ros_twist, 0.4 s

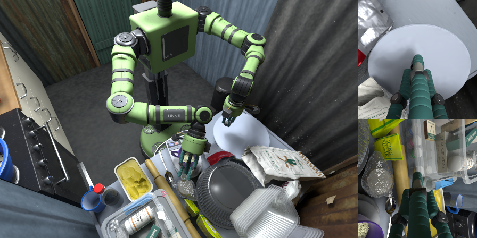R 592 -305 1036, 42 -64 -64, 36 -53 77, 26. L 513 14 1006, 0 0 -100, -94 35 0, 20. Camera 741 -455 1679, -46 36 -81, 61 79 1

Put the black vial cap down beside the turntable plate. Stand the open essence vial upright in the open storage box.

right_twist: {linear: {x: 0.058, y: -0.161, z: -0.051}, angular: {x: 0.02, y: -0.01, z: -0.43}}
right_gripper: {position: 0.012}
left_twist: {linear: {x: 0.001, y: 0.004, z: -0.051}, angular: {x: 0.00, y: 0.00, z: -0.07}}
left_gripper: {position: 0.009}
